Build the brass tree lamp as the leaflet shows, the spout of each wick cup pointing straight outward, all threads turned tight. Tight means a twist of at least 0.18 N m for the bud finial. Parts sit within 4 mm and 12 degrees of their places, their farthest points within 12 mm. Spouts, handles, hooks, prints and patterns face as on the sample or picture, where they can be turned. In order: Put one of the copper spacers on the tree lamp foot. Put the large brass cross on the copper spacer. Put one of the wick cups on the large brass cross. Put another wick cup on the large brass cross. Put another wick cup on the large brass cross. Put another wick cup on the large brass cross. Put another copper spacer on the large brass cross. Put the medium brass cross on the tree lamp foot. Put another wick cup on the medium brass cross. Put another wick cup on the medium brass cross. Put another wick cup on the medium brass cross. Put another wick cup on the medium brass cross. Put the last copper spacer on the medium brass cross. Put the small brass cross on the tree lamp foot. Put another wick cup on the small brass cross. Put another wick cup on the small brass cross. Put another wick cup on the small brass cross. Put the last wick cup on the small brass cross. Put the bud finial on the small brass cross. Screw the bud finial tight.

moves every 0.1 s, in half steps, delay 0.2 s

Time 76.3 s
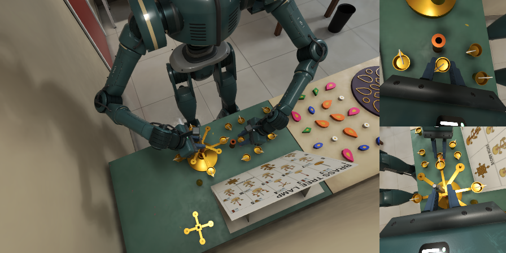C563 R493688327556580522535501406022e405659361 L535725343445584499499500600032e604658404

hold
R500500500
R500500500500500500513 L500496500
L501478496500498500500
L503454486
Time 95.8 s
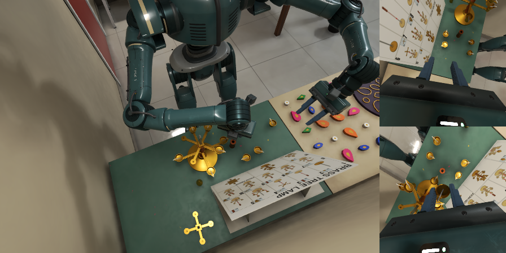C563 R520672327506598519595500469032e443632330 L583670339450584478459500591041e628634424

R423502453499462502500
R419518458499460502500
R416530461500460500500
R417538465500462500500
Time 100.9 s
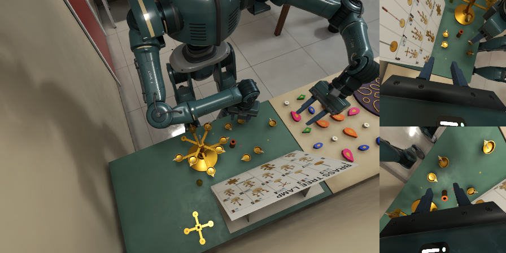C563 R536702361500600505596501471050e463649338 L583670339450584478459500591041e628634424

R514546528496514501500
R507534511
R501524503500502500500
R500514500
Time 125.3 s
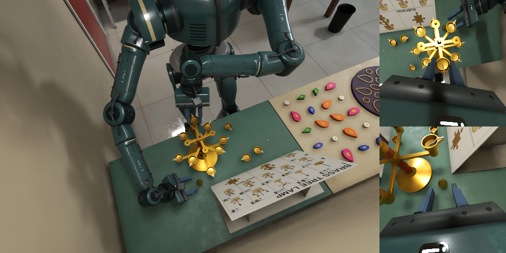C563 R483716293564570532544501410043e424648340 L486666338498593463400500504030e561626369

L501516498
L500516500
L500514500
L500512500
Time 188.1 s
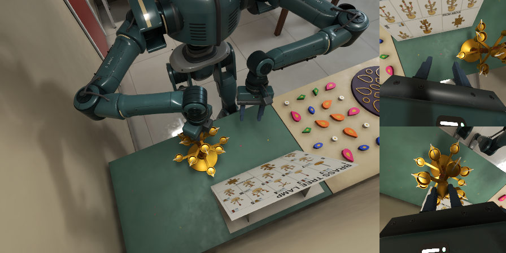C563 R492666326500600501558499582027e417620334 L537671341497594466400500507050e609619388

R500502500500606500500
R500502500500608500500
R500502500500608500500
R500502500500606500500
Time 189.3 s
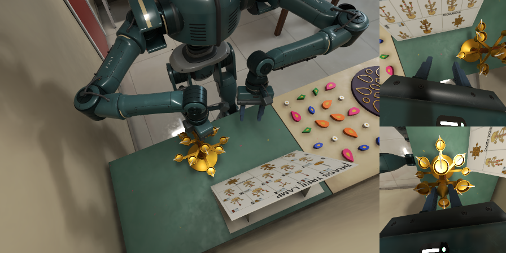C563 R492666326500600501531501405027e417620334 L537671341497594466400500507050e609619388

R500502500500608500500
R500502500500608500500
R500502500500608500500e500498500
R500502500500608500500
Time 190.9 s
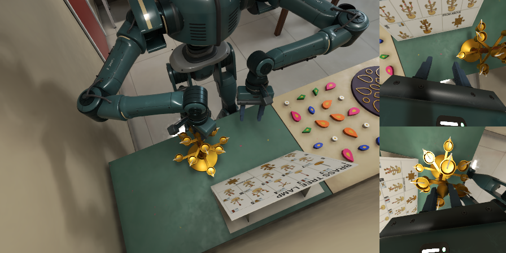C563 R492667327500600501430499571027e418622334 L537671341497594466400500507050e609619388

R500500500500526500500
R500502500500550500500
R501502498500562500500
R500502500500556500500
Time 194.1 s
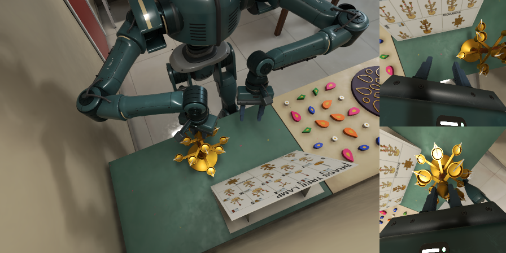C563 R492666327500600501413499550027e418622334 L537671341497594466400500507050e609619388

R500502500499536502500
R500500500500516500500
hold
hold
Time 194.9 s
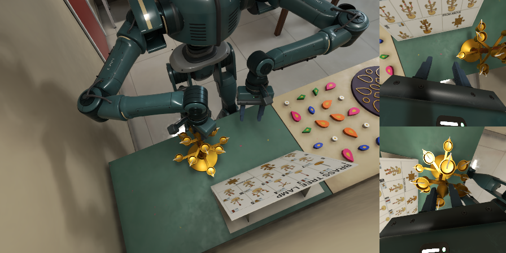C563 R492667327500600501430499571038e418623334 L537671341497594466400500507050e609619388

R502488501
R502464501
R492446491500500500520
R474440476
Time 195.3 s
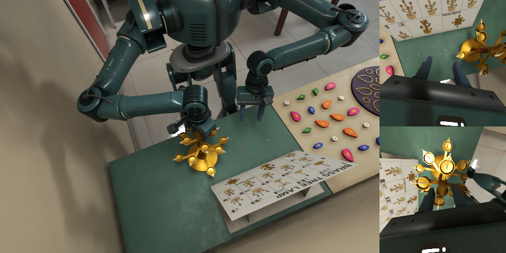C563 R492664327500600501430499571040e418621334 L537671341497594466400500507050e609619388

R453454457
R433476437
R418492426
R413500422
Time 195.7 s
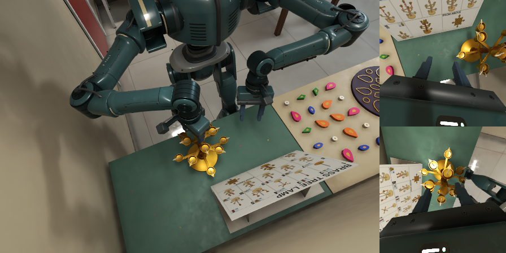C563 R483654318500600501430499571060e413617336 L537671341497594466400500507050e609619388

R414500422
R415500420
R420500424
R431500436
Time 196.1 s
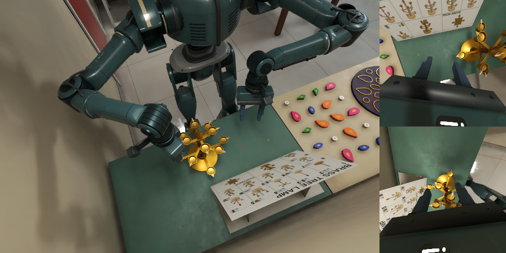C563 R465654302500600501430499571060e404617341 L537671341497594466400500507050e609619388

R445500450
R462500464
R479500480
R492500491
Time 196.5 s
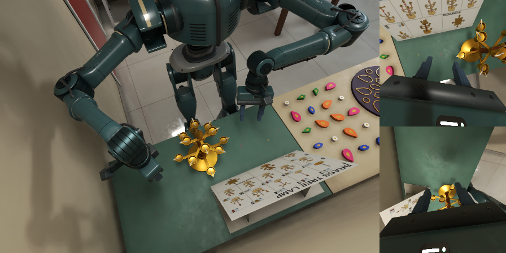C563 R453654291500600501430499571060e402616343 L537671341497594466400500507050e609619388

hold
hold
hold
R511500510500492500479e497492501
R523500520500482500500
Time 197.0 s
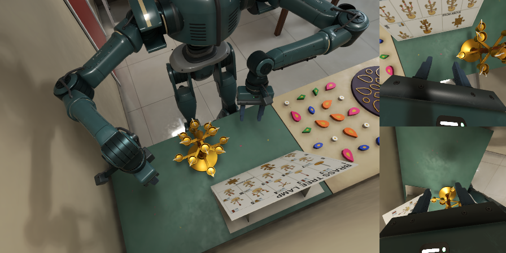C563 R452654290500600501430499571060e402616343 L537671341497594466400500507050e609619388

R535498533500472500500
R545500543500466500500
R550500546500462500500
R550500546500462500500
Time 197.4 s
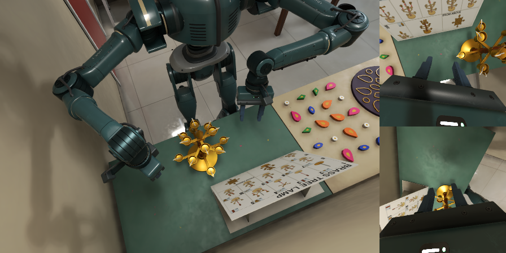C563 R457654295500600501420499560039e402615343 L537671341497594466400500507050e609619388

R550500546500460500500
R550500546501460498500
R550500545503462499500
R550500545502462501500
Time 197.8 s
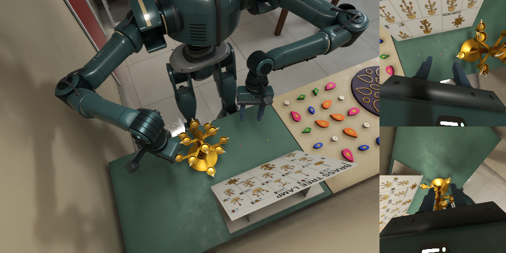C563 R468654305500600500407499536039e405616341 L537671341497594466400500507050e609619388

R550502546500462500500
R550500546500460500500
R550500546500460500500
R550500546500462500500
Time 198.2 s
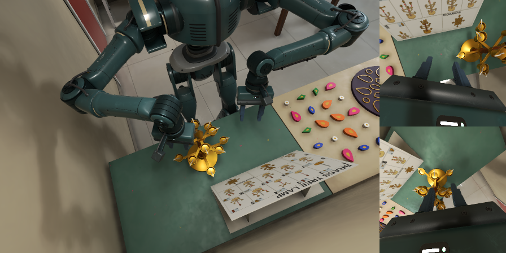C563 R478654314500600500400500509039e410617338 L537671341497594466400500507050e609619388

R547502543500466500500
R540506537500468500500
R531526527501476498500
R520546517503484499500
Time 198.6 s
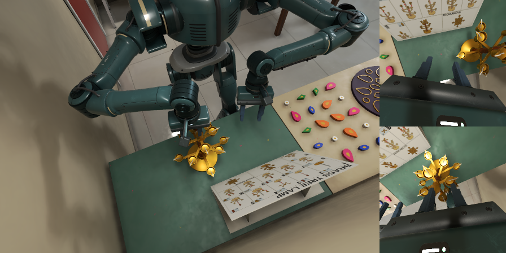C563 R488654323499600500402499482039e417617334 L537671341497594466400500507050e609619388

R509552510
R503544503500498500500
R502530501
R500520500
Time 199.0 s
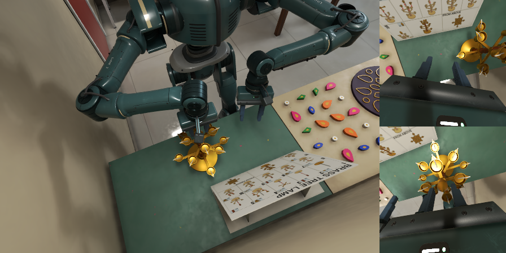C563 R492663327500600501404500472039e418622334 L537671341497594466400500507050e609619388

R498510499
R498504499
hold
R500500500500500500461
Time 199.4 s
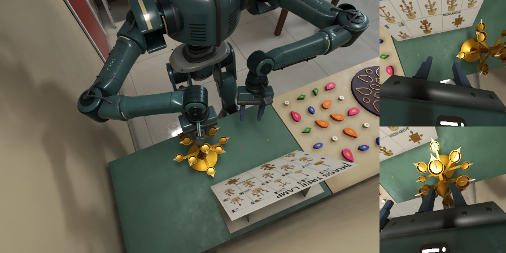C563 R492667327500600501404500472039e418623334 L537671341497594466400500507050e609619388

hold
hold
hold
hold
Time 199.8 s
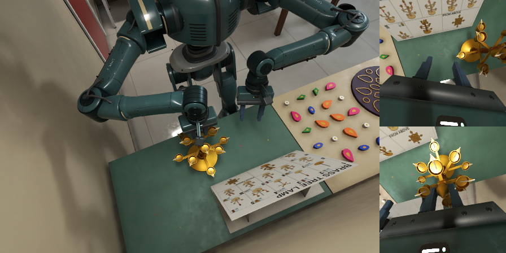C563 R492667327500600501404500472027e418623334 L537671341497594466400500507050e609619388

hold
R500500500500522500500
R500500500500550500500
R500500500500582500500e500496500
R500500500500602500500
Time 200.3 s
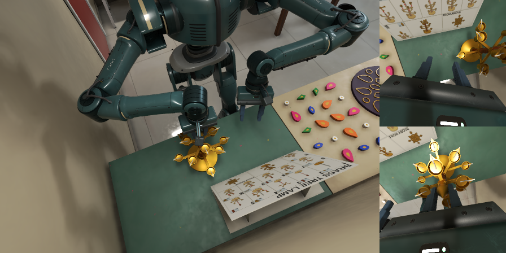C563 R492667327500600501402500481027e418623334 L537671341497594466400500507050e609619388

R500500500500612500500
R500500500500614500500
R500500500500606500500
R500500500500592500500
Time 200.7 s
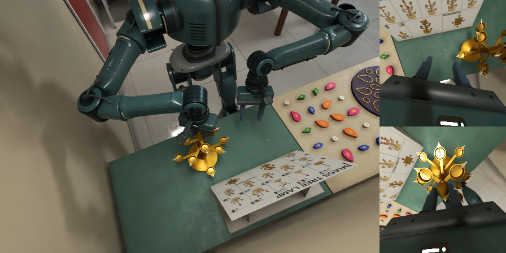C563 R492667327500600501413500549028e418623334 L537671341497594466400500507050e609619388

R500500500500574500500
R500500500500556500500
R500500500500540500500
R500500500500526500500
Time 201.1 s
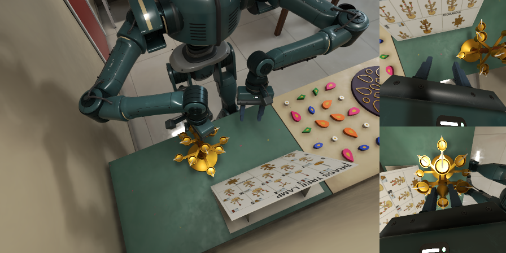C563 R492667327500600501455499589028e418624334 L537671341497594466400500507050e609619388

R500500500500516500500
R500500500500510500500
hold
hold
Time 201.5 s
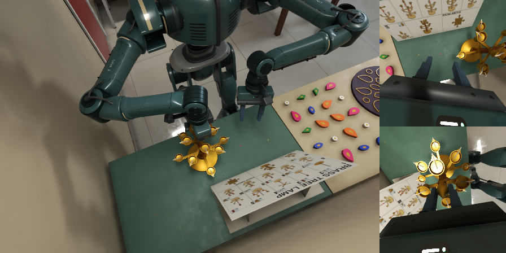C563 R492667327500600501471499596027e418624334 L537671341497594466400500507050e609619388

R498500499500502500512
hold
hold
hold
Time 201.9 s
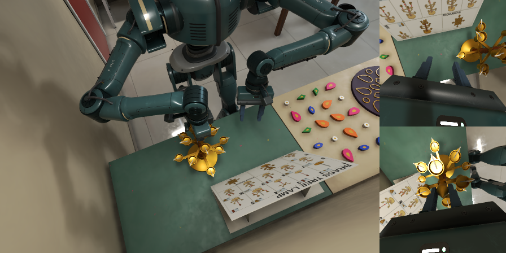C563 R492667326500600501472499596036e418624335 L537671341497594466400500507050e609619388

hold
hold
R500480500
R500458500e504478495
R494440494500498500500e502460494
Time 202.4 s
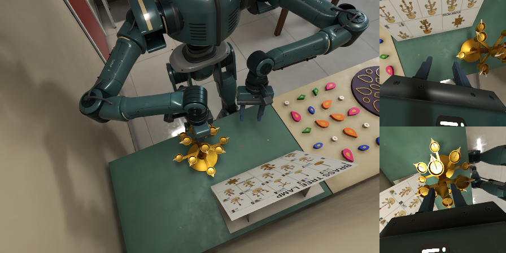C563 R491665326500600501472499596039e418624334 L537671341497594466400500507050e609619388

R482438483500494500500e487448500
R460454463500488500500e466460512
R439476443502484501504
R426492433502480501500
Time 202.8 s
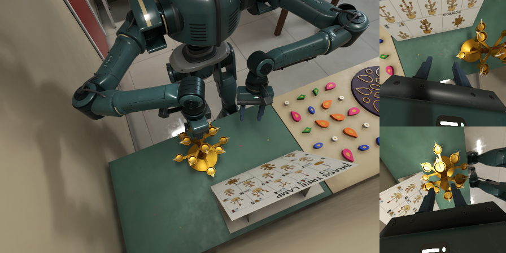C563 R488654323500600501468499595039e415615335 L537671341497594466400500507050e609619388

R423500429500478500506
R421500427498478499500
R423500429500478500504
R431500436500480500500
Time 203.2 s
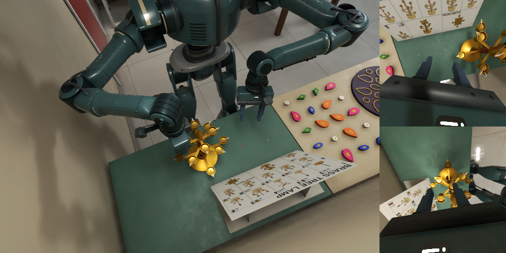C563 R472653308500600501454499589047e406615340 L537671341497594466400500507050e609619388

R441500444499482502504
R455500457497486501500
R468498470497490501505
R481500481
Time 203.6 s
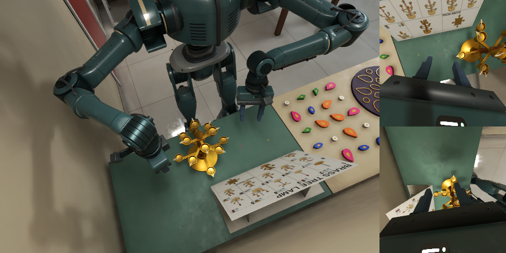C563 R460653297500600501443499582055e403615342 L537671341497594466400500507050e609619388

R487500487500496500500
R494500494
hold
hold
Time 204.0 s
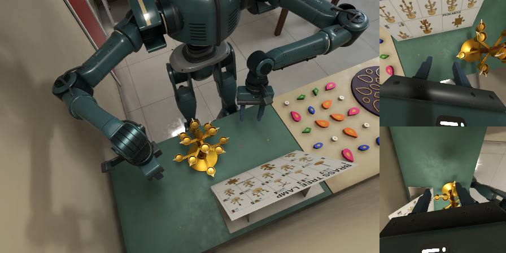C563 R456653294500600501441499580060e402615343 L537671341497594466400500507050e609619388

hold
hold
hold
hold
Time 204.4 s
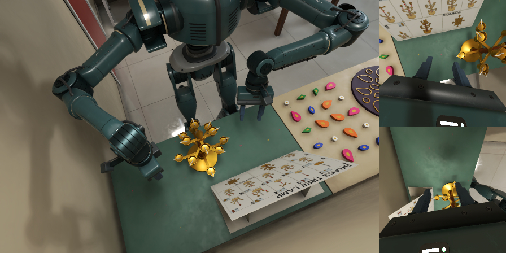C563 R456653294500600501441499580060e402615343 L537671341497594466400500507050e609619388

hold
hold
hold
hold
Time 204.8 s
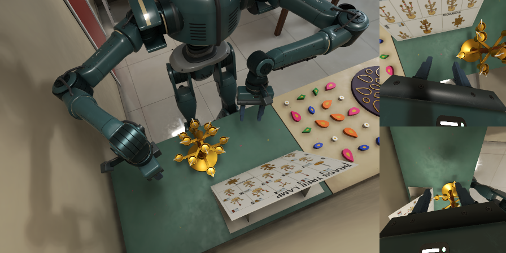C563 R456653294500600501441499580060e402615343 L537671341497594466400500507050e609619388

done
